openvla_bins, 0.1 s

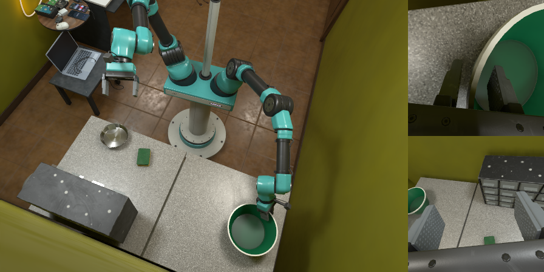R -301 -156 979, -3 100 -4, -100 -3 -5, 94. L 308 382 1325, 16 84 51, -65 48 -59, 36. Camera 1408, 8 -45 -89

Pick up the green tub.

128 128 128 128 128 128 255 128 128 128 128 128 128 1
